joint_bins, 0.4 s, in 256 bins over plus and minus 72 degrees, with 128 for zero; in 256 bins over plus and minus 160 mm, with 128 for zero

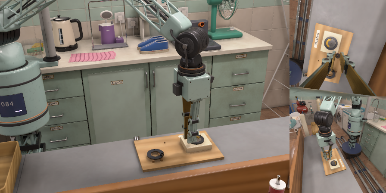R joints -47 59 67 0 53 -50, 707 719 92, 0 0 -100, 99 11 0, 19. Torso joints 153. Base. Camera 1634 392 707, -89 16 -43, 20 98 -4

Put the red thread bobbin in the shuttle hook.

123 129 127 128 128 133 0 128 128 128 128
